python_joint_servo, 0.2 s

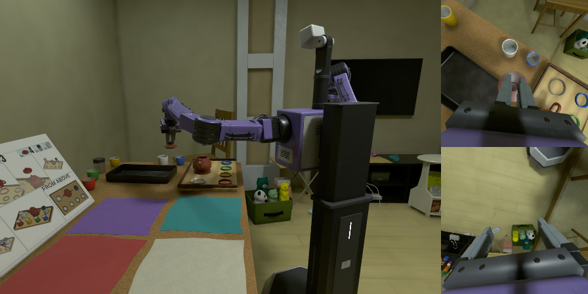R joints 151 0 -45 79 49 -96 -15, 474 -491 259, 0 0 -100, 0 100 0, 94. L joints 78 110 113 103 -57 -82 -163, 434 589 164, 52 0 -85, -1 -100 0, 16. Torso joints 677. Base. Camera -814 782 410, 91 -34 -22, -35 -94 -1
right.servo_j([2.640, -0.006, -0.778, 1.383, 0.862, -1.680, -0.264])
right.gripper.move(0.094)
left.servo_j([1.365, 1.915, 1.969, 1.795, -0.992, -1.433, -2.841])
left.gripper.move(0.016)
torso.move(0.677)
base.move(0.000, 0.000, 0.000)

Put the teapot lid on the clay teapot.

right.servo_j([2.641, -0.006, -0.778, 1.382, 0.862, -1.681, -0.263])
left.servo_j([1.415, 2.018, 1.930, 1.904, -0.853, -1.469, -3.018])
left.gripper.move(0.011)
